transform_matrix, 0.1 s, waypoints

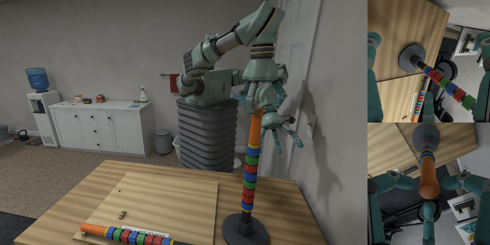R 583 -409 500, 4 -2 -100, 94 -35 5, 46, tips 0 -31 133, 26 15 133, -27 16 133. L 583 -202 296, 52 -36 -78, 84 2 55, 142, tips 0 82 147, 71 -41 147, -71 -41 147. Base. Camera 841 -910 671, -72 60 -35, 65 76 -4
right matrix: 0.348 0.936 0.042 0.583 0.937 -0.348 -0.024 -0.409 -0.008 0.047 -0.999 0.500; gripper: 0.046; thumb: 0.000 -0.031 0.133; index: 0.026 0.015 0.133; middle: -0.027 0.016 0.133
left matrix: 0.185 0.836 0.516 0.583 0.931 0.018 -0.364 -0.202 -0.313 0.548 -0.776 0.296; gripper: 0.142; thumb: 0.000 0.082 0.147; index: 0.071 -0.041 0.147; middle: -0.071 -0.041 0.147
base: 0.000 0.000 0.000

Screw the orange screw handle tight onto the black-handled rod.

right matrix: 0.193 0.979 0.064 0.579 0.981 -0.192 -0.030 -0.410 -0.017 0.069 -0.997 0.519; thumb: 0.000 -0.032 0.133; middle: -0.026 0.016 0.133
left matrix: 0.185 0.837 0.516 0.582 0.931 0.019 -0.364 -0.202 -0.314 0.548 -0.775 0.296
base: 0.001 0.000 0.000
